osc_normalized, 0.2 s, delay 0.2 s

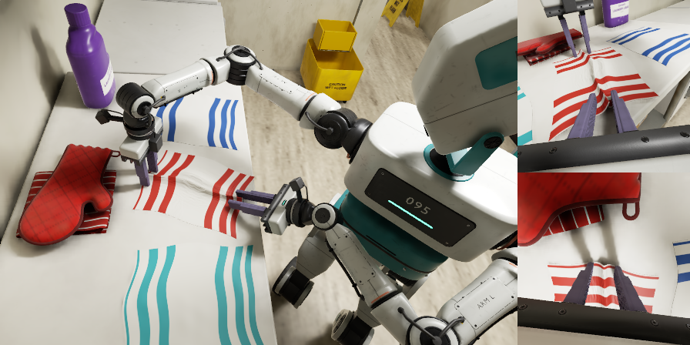R 358 -595 14, 1 0 -100, -91 -40 0, 40. L 256 -363 18, 14 -89 -44, -99 -15 0, 28. Camera 685 -77 765, -56 -31 -77, -61 78 13

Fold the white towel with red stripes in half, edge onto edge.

[0.007, 0.000, 0.000, -0.003, -0.002, 0.000, 0.68, 0.000, 0.000, 0.000, -0.006, 0.008, -0.001, 0.88]
